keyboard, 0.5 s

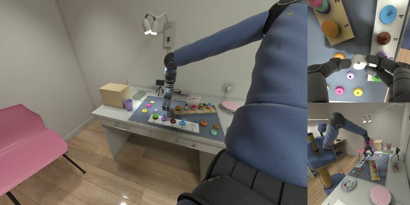R 107 452 666, -1 100 1, -31 1 -95, 32, tips 0 -29 159, 15 25 160, -15 25 160. Base. Head -37 31. Camera 534, 0 52 85, 100 0 0

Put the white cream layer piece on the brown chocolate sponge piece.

> d29 f5 s79 x15
